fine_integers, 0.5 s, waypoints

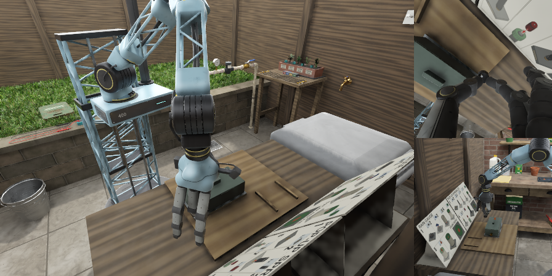R 758 -104 971, 1 2 -100, 44 -90 -1, 5, tips 0 -12 176, 30 94 176, 0 16 178, -30 95 176. Camera 1068 -360 1434, -63 57 -52, 69 73 -3
75829,-10387,97071,-30435,-7078,-221,494,0,-1203,17572,3034,9437,17614,0,1621,17777,-3034,9509,17594

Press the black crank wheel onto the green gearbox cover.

69428,-6231,100042,-31228,-828,-181,0,0,-12,16992,3034,9521,17633,0,-395,16881,-3034,9574,17564
